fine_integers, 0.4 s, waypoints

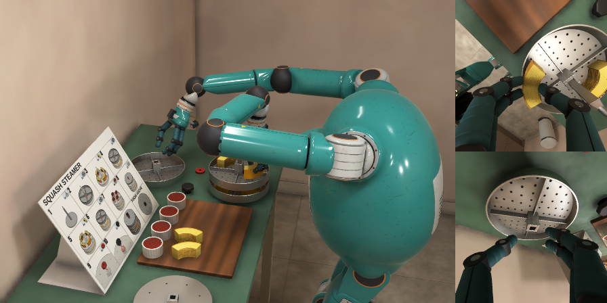R 679 -60 92, 32 47 -82, -83 56 0, 45, tips 0 -32 146, 12 31 147, -12 31 147. L 331 -4 130, 0 -1 -100, 83 -56 0, 21, tips 0 19 145, 12 -19 146, -12 -19 146. Base. Camera -160 1551 1097, 31 -82 -49, -93 -36 2
67947,-6004,9219,-12050,22827,3781,4528,0,-3156,14573,1151,3062,14670,-1152,3103,14698,33132,-380,13026,27684,14681,-142,2107,0,1931,14515,1152,-1884,14626,-1152,-1887,14618,0,0,0

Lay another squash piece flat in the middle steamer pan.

67946,-6022,9209,-12048,22827,3785,4573,0,-3182,14579,1152,3146,14660,-1152,3154,14690,33458,-459,12285,27734,14625,-59,624,0,959,14092,1151,-1065,14353,-1152,-1160,14379,2,-25,0
